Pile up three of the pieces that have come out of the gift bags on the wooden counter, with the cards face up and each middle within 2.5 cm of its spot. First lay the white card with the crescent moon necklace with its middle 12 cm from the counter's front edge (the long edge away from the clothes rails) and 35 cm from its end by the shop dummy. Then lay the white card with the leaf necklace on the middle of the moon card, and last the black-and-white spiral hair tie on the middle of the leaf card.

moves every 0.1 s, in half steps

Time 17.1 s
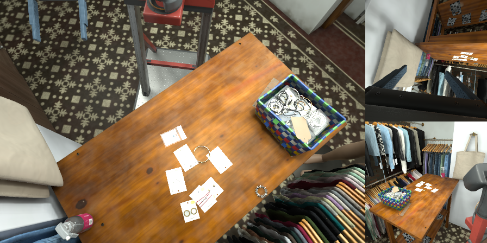C572 R401640359505535407599507508128e477548442

hold
R509502489501498507500
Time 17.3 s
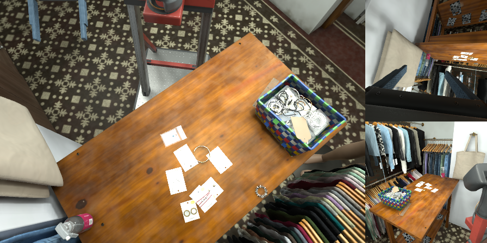C572 R401640358505535407599508509128e477548442

R524506470504494516500
R542510451506488527500
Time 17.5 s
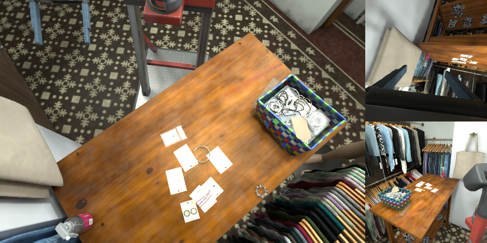C572 R404641354505537407598516512128e479548442

R552514436508482539500
R561516427509476549500
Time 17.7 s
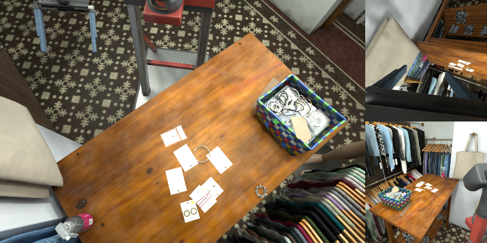C572 R411643347506541409593531520128e482548444

R564516422510470556494
R566516421510466561500
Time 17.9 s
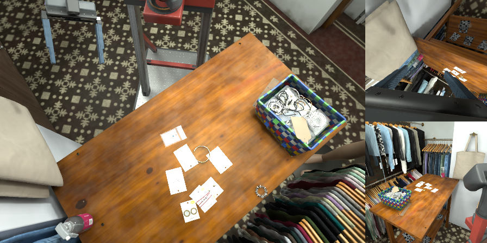C572 R418644338507546412581549532122e484548446

R566518421510464564493
R564518425510460561500
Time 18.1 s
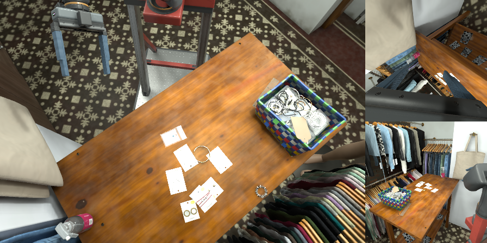C572 R425646329507552415561565545116e484548448

R562516426510458561494
R558516427510456561500
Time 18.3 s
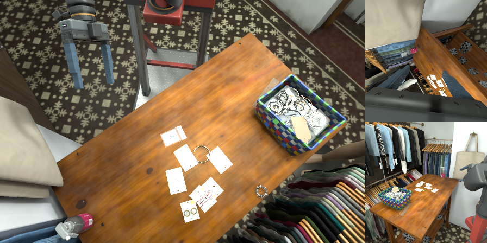C572 R432648321508557418537574556110e481548447

R560516429512454560494
R557516432510452558500
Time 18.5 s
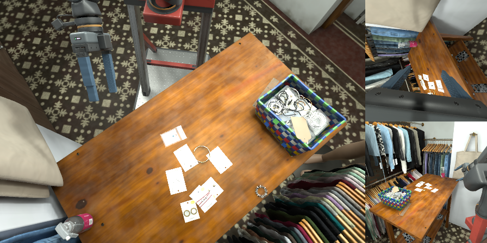C572 R438650313509563422509577563104e479548445

R558516433509450557495
R555516433509448554500
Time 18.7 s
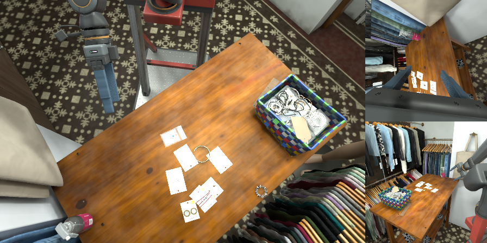C572 R445652306509567427480574565099e476548441

R555516433509446551494
R557518432509444549500
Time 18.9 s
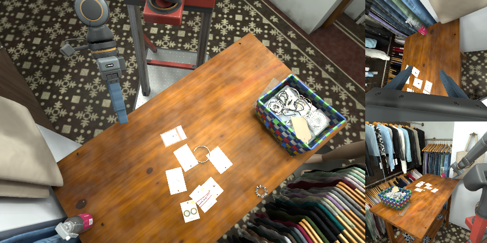C572 R451654299510572431453565560093e474548435

R557518432509444549493
R558518430508442547500
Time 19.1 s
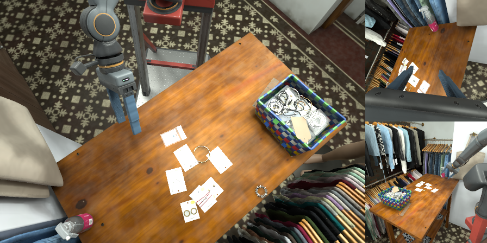C572 R457656291511576436430552550086e472549427

R561520430508440544500
R562522426507440543500
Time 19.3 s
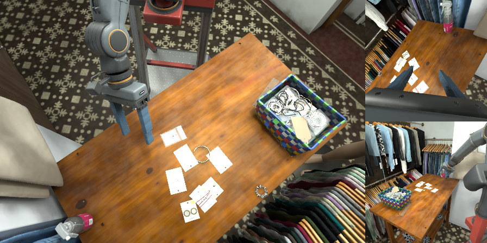C572 R464658283512580442413537533086e472550418

R563524423507438540500
R563526423507440537500
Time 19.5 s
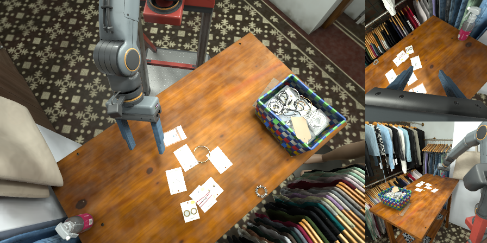C572 R471661274513584447403522512086e472553409

R564530422506444533500
R565532423505446528500
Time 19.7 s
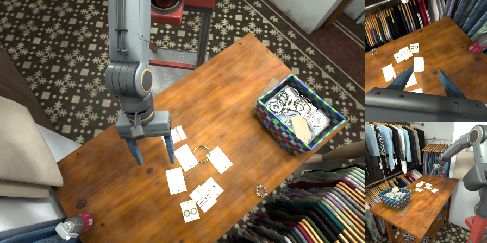C572 R478664266513587452401510491086e474557398

R561538427506452524500
R552542436504468516500
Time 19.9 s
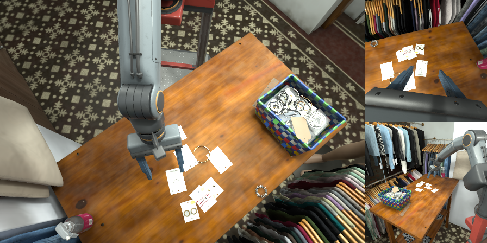C572 R485669258513589456403501475086e476562388

R542544448500486506500
R528540466
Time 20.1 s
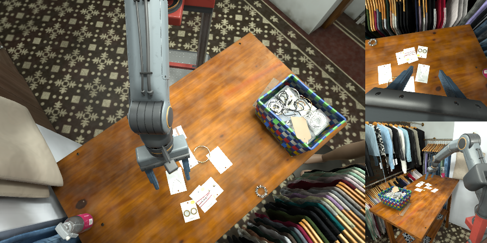C572 R489674253513589457404500471086e478566381

R515538481
R506526492
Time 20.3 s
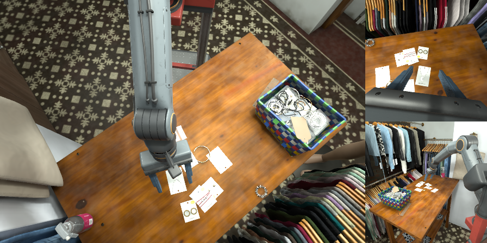C572 R490678251513589456404500472086e478569378

hold
R500502500
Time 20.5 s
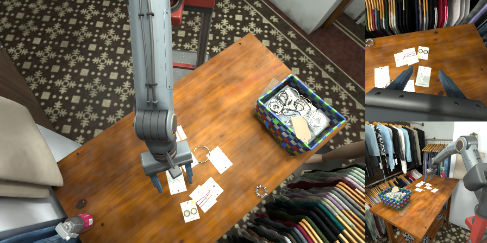C572 R491678251513589456404500472086e478569378

hold
hold
hold
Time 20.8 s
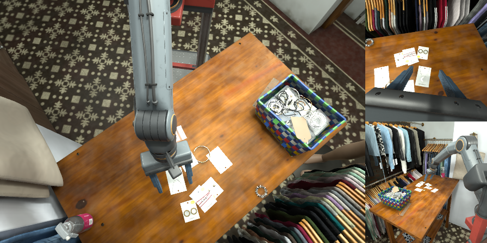C572 R490678251513589456404500472086e478569378

R501512510500502500460
R502528520500504500460
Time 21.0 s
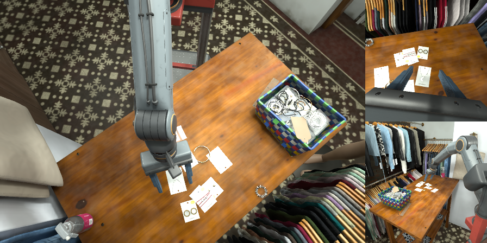C572 R490679252513589456404500472086e478569378

R502536523500504500460
R499536517500504500500
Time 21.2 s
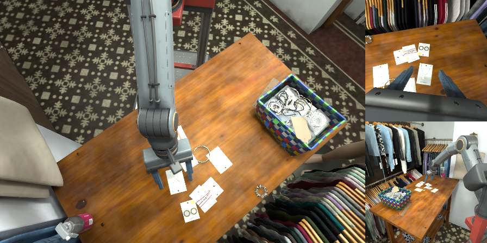C572 R491683255512589456403500474086e479569378

R500532511
R500524506501502501460
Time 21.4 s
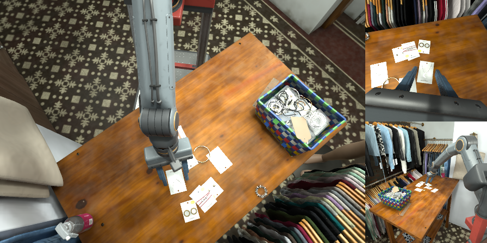C572 R491687256512589456403500475050e479569378

R500512500500502500473
R500504500500500500500
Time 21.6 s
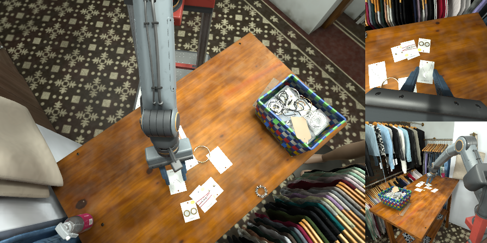C572 R491689256511589456403500476046e479570377

hold
hold
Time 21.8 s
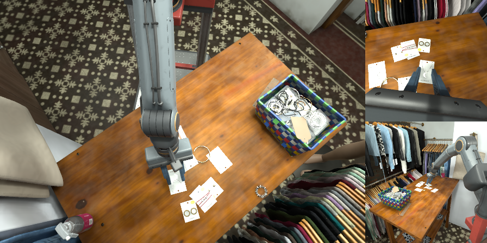C572 R491689256511589456403500475025e479570377

hold
hold
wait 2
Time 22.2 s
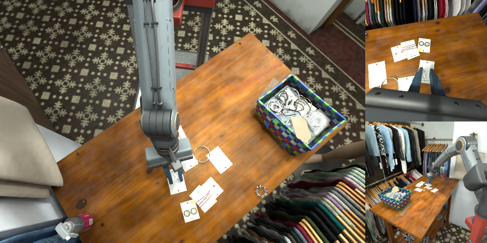C572 R491689256511589456403500475023e479569377

R500510500
R500520500
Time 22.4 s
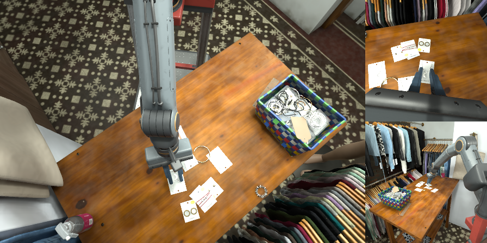C572 R491689256511589456403500475023e479570377

R500520500
R500512500
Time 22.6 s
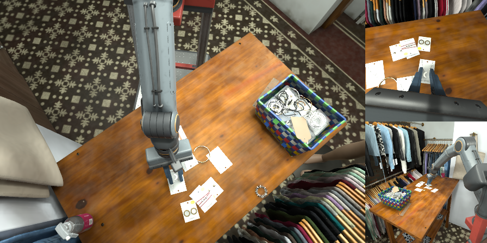C572 R491692256511589456403500475023e479571376

R501508501
hold
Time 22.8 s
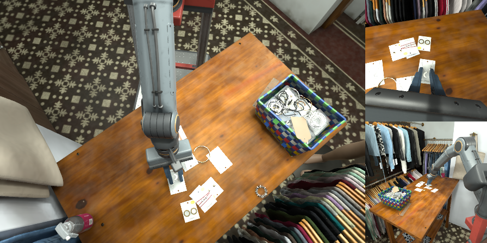C572 R491692256511589456403500476023e479571376

hold
R500502500500500500488
hold
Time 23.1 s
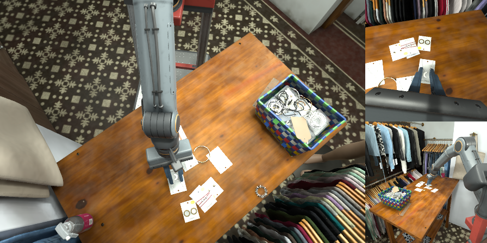C572 R491692256511589455403500476023e479571376

hold
hold
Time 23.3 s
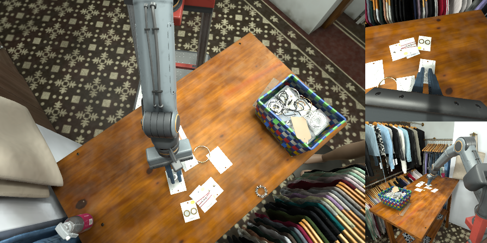C572 R491692256511589455403500476013e479571376

hold
hold
R503488506
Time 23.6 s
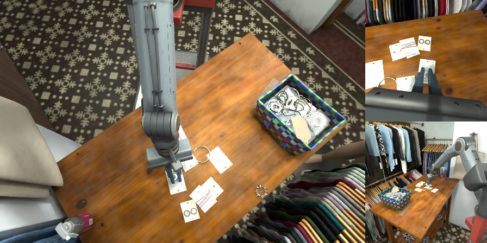C572 R491692256511589455403500476013e479571376

R506472516500498500500
R514462536500496500500
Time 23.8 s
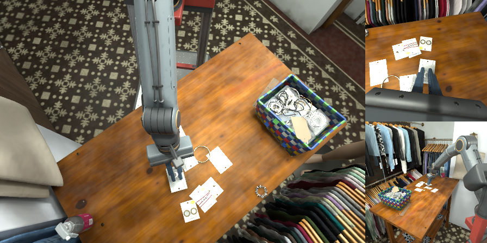C572 R492689259512589456403500475013e479569378

R520464557501494501500
R529468576501488501500
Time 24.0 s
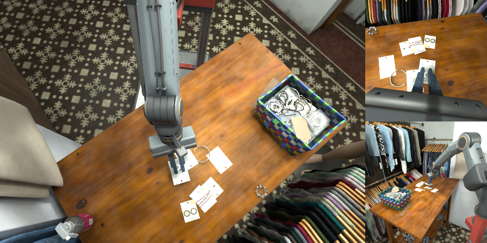C572 R494685266512589456404499472013e480565384

R533474589503484500500
R536482595503482500500
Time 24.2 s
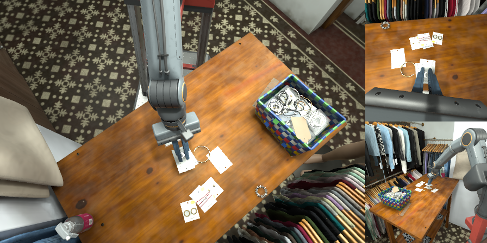C572 R498682276515589458406500466013e480560391

R537486596503482500500
R538492598503480500500
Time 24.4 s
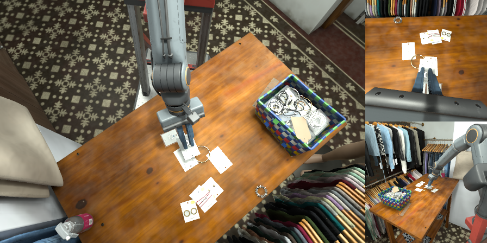C572 R502681287518589459409499459013e481556399

R537496599503478500500
R537500599503478500500
